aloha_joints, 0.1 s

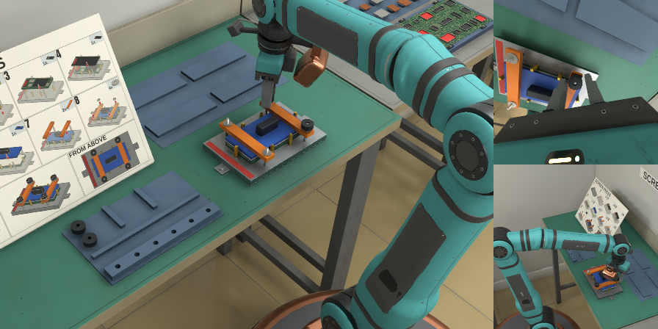R joints 5 -18 121 0 77 132, 467 -38 61, 0 0 -100, 67 -74 0, 34. Camera -451 742 984, 57 -46 -68, -58 -81 6
[0.094, -0.310, 2.111, 0.003, 1.337, 2.311, 0.31]

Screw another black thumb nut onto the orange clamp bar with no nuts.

[0.093, -0.311, 2.102, 0.003, 1.347, 2.314, 0.36]
